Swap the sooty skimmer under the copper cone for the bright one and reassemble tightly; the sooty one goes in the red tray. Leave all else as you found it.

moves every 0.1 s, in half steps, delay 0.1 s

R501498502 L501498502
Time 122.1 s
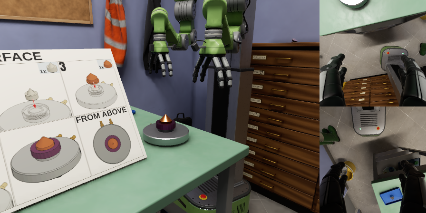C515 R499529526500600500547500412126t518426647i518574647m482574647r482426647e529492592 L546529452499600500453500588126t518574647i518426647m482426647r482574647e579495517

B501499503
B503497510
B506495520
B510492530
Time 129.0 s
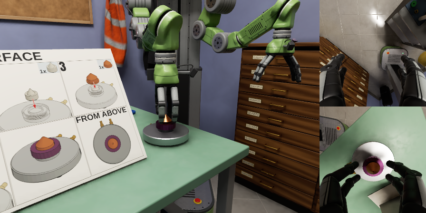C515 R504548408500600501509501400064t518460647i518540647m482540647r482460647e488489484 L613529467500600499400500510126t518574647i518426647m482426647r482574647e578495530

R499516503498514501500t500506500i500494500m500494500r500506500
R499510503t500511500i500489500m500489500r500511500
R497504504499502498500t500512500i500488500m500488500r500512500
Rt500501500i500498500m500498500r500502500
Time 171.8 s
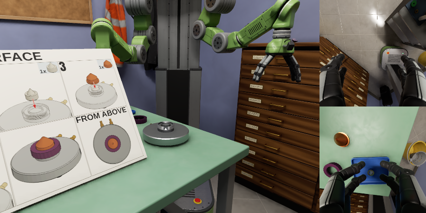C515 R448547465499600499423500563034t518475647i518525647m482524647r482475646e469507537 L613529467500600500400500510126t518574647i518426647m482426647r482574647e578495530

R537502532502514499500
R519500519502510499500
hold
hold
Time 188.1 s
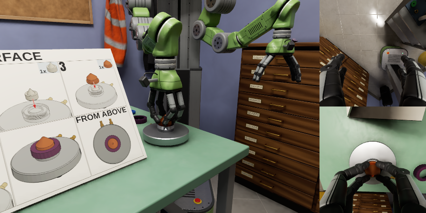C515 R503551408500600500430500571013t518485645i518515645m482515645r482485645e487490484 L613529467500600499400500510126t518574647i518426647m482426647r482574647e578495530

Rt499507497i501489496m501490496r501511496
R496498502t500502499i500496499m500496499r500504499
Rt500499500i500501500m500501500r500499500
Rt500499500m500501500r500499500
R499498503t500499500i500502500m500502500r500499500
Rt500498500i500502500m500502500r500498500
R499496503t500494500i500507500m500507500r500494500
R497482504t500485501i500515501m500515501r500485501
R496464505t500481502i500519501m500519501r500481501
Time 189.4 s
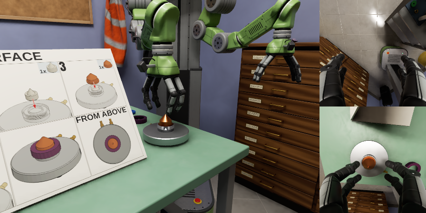C515 R501541412500600499426501567060t519462647i518538647m482538647r482462647e486490487 L613529467500600500400500510126t518574647i518426647m482426647r482574647e578495530

R442512592503474501500
R440514593503474501500
R440514593503474501500
R443516589503474501500
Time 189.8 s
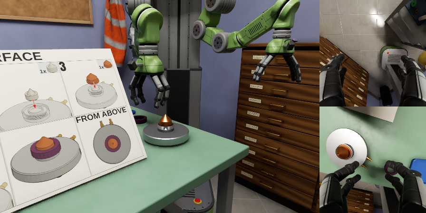C515 R489542431500600499415501552062t519461647i518539647m482539647r482461647e480498504 L613529467500600499400500510126t518574647i518426647m482426647r482574647e578495530

R453518577503474501500
R464522560503474501500
R478526535503474501500
R490528515503476501500
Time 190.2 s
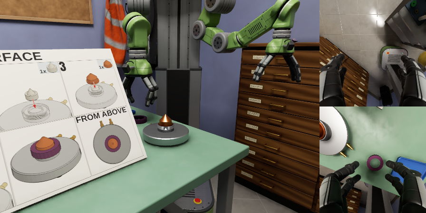C515 R480546445500600499406501535062t519461647i518539647m482539647r482461647e476503519 L613529467500600499400500510126t518574647i518426647m482426647r482574647e578495530

R497518504
hold
R499500503500498500500
hold
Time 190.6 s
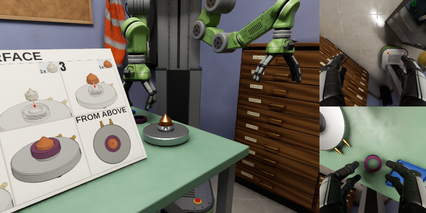C515 R479550446500600500404500527062t519461647i518539647m482539647r482461647e475504521 L613529467500600500400500510126t518574647i518426647m482426647r482574647e578495530

R499498503500500500500
hold
hold
hold
hold
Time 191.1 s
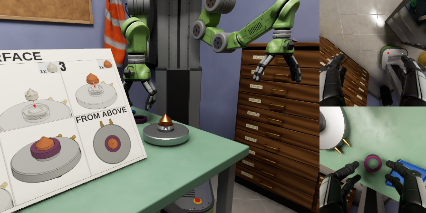C515 R479549446500600500404500527062t519461647i518539647m482539647r482461647e475504521 L613529467500600499400500510126t518574647i518426647m482426647r482574647e578495530

R501518502
R501538502
R499544503
R499538503
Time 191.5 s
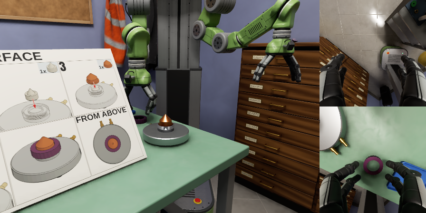C515 R480555446500600500404500526062t519461647i518539647m482539647r482461647e475506521 L613529467500600499400500510126t518574647i518426647m482426647r482574647e578495530

R499532503
R499522503t500503500i500497500m500497500r500503500
R499512503t500509500i500492500m500492500r500508500
R498506501t500512500i500488500m500488500r500512500
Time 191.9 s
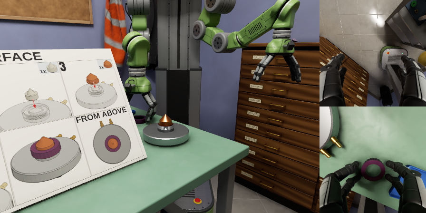C515 R480561446500600500404500527060t519462647i518538647m482538647r482462647e475509522 L613529467500600499400500510126t518574647i518426647m482426647r482574647e578495530

Rt500508500i500492500m500492500r500508500
R501500502t500506498i500491498m500490498r500510498
Rt500514496i500479494m500477493r500522493
Rt500523491i500466487m500464486r500535486
Rt500523491i500466486m500464485r500536485
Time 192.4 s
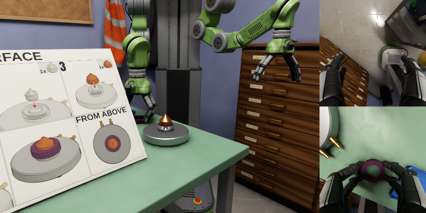C515 R480562446500600500404500527042t519471646i518529646m482531647r482470646e475510522 L613529467500600499400500510126t518574647i518426647m482426647r482574647e578495530

Rt499522492i500467487r500535486
R499498503
R499482503500498500500
R498462501500494500500
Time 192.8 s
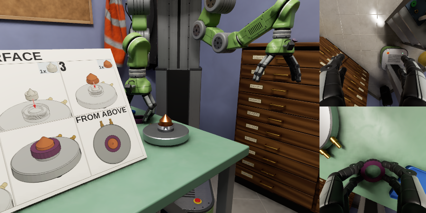C515 R480561446500600500404500526039t519473645i518528646m482530646r482471646e475510522 L613529467500600499400500510126t518574647i518426647m482426647r482574647e578495530

R503440496500484500500
R509428486500474500500
R528438458500468500500
R544456429500468500500
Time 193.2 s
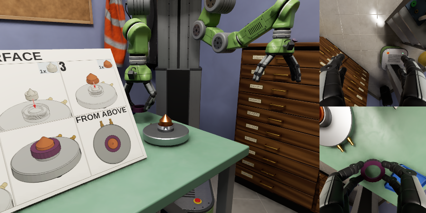C515 R481549443500600500401500513039t519473645i518528646m482530646r482471646e476504520 L613529467500600499400500510126t518574647i518426647m482426647r482574647e578495530

R552468414500468500500
R554470410500468500500
R555472412499468498500
R553474416497468499500
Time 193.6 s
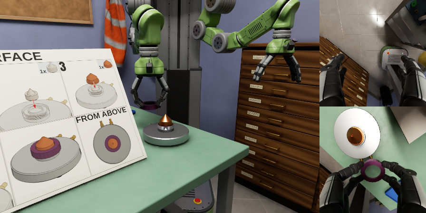C515 R492542425500600502401500489039t519473646i518528646m482530646r482471646e480494502 L613529467500600499400500510126t518574647i518426647m482426647r482574647e578495530

R550486419496468500500
R546500428496468497500
R530522455496468497500
R510538481496470497500
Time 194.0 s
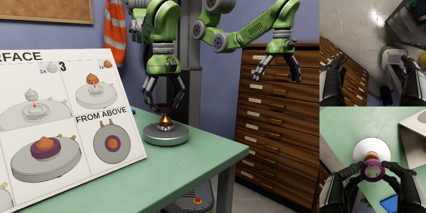C515 R503541409500600502406500466039t519473646i518528646m482530646r482471646e487483485 L613529467500600499400500510126t518574647i518426647m482426647r482574647e578495530

R499540498497480499500
R497528504497490499500
R497514504497496499500
R499504503497498499500
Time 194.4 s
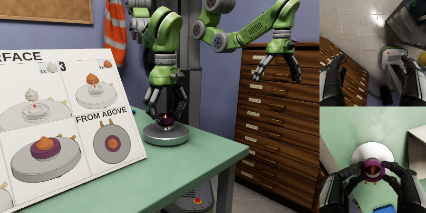C515 R503548408500600501411500454039t519473645i518528646m482530646r482471646e488484483 L613529467500600499400500510126t518574647i518426647m482426647r482574647e578495530

hold
hold
hold
hold
R497502504
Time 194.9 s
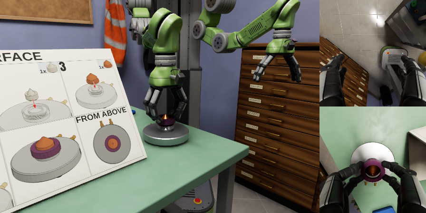C515 R503549408500600500411500454039t519473645i518528646m482530646r482471646e488485484 L613529467500600499400500510126t518574647i518426647m482426647r482574647e578495530

R497508504500498500500
R497510504500484500500
R498510501500472500500
R499510503500478500500
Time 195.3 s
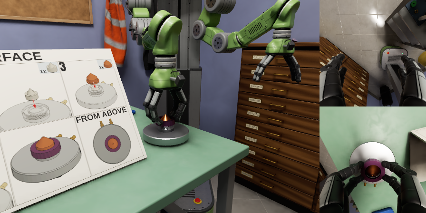C515 R503550408500600500413500450039t519473646i518528646m482530646r482471646e488485484 L613529467500600499400500510126t518574647i518426647m482426647r482574647e578495530

R497508504
Ri500470488
hold
hold
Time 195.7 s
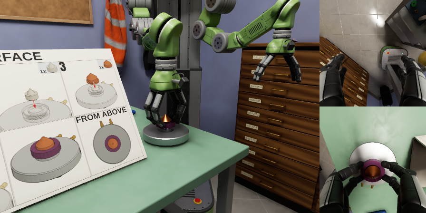C515 R504551408500600500419500442039t519473646i518527645m482529646r482470646e488485484 L613529467500600499400500510126t518574647i518426647m482426647r482574647e578495530

R496504502499544498500
R496504502499588498500
R496504502500606500500
R497504504502608499500
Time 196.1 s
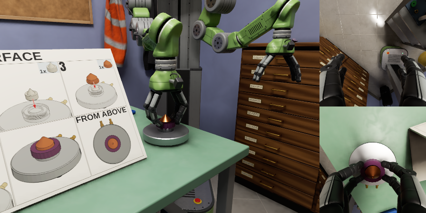C515 R503551408500600499405500468038t519473646i518527645m482529646r482470646e488486484 L613529467500600499400500510126t518574647i518426647m482426647r482574647e578495530

R497504504501608497500
R497504504499608498500
R497504504500608500500
R499504503500608500500
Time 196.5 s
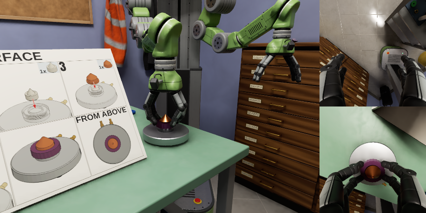C515 R503551408500600500410500543038t519473646i518527645m482529646r482470646e488488484 L613529467500600499401500510126t518574647i518426647m482426647r482574647e578495530

R499504503499608498500
R499504503499610498500
R501504502500610500500
R501504502500608500500
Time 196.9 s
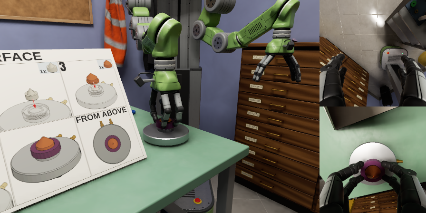C515 R503551408500600500466500594038t519473646i518527645m482529646r482471646e487490484 L613529467500600499401500510126t518574647i518426647m482426647r482574647e578495530

R500504500500608500500
R500504500500608500500
R500504500498608501500
R500504500498608501500
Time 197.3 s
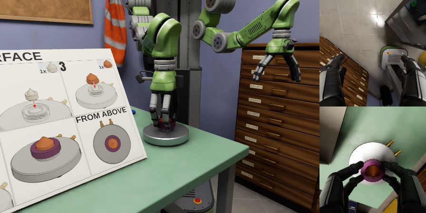C515 R503552408500600501542499591039t519473646i518527645m482529646r482471646e487491483 L613529467500600499400500510126t518574647i518426647m482426647r482574647e578495530

R501504497500608500500
R501504497500608500500
R499504498500608500500
R498504496500608500500
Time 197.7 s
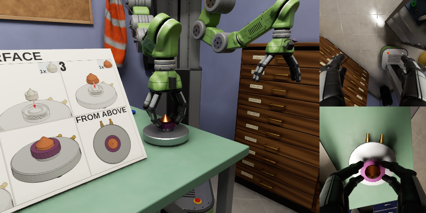C515 R503552409500600500594500535039t519473646i518527645m482529646r482471646e487493484 L613529468500600499400500510126t518574647i518426647m482426647r482574647e578495530

R498504496500610500500
R498504496500608500500
R496504497500608500500
R496504497500608500500
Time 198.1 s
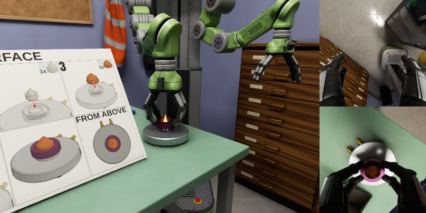C515 R504552409501600500591499459039t519472646i518527645m482529646r482470646e487494484 L613529468500600499400500510126t518574647i518426647m482426647r482574647e578495530

R496504497500608500500i501470488m501466487r501534486
R496504497500608500500
R495504498500608500500
R495504498500604500500t499516495i501477493m501474492r501527491
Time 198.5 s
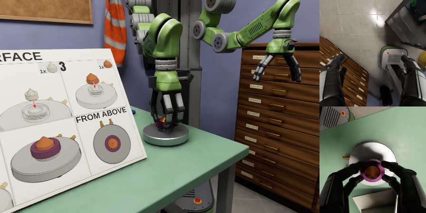C515 R504552408500600500537500407039t519472646i518527645m482529646r482470646e488494484 L613529467500600499400500510126t518574647i518426647m482426647r482574647e578495530

R496504500500580500500t500506498i500492498m500491498r500510498
R496502502500552500500t500499500i500501500m500501500r500500501
R496502502500526500500t500499500r500499500
Rt500499500i500502500m500502500r500499500
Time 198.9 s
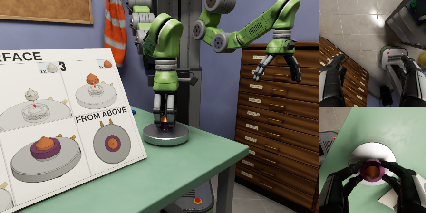C515 R504552408500600500480500402041t519471646i518527645m482530646r482468646e488494484 L613529467500600499400500510126t518574647i518426647m482426647r482574647e578495530

Rt500499500i500503500m500502500r500499499
R497502504500502500500t500495500i500507501m500506500r500496500
R497502504t499493500i500509501m500506500r500495500
Rt499493501m500505501
